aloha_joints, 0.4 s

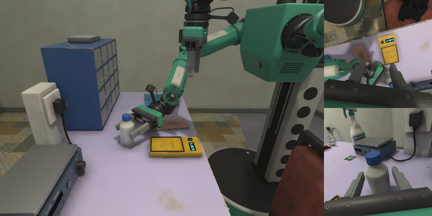R joints 74 -19 -113 49 -25 -29 -58, 704 357 55, 70 69 -17, 70 -71 0, 64. L joints -45 120 52 116 110 -84 -158, 498 335 249, -1 0 -100, 42 91 0, 54. Torso joints 544. Camera 618 888 375, -5 -91 -41, -100 4 3
[-0.792, 2.093, 0.910, 2.016, 1.917, -1.465, -2.752, 0.49, 1.286, -0.327, -1.976, 0.856, -0.436, -0.500, -1.012, 0.58, 0.544]

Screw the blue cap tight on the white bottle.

[-0.792, 2.093, 0.910, 2.016, 1.916, -1.465, -2.751, 0.49, 1.347, -0.219, -1.984, 1.111, -0.354, -0.626, -1.082, 0.58, 0.544]
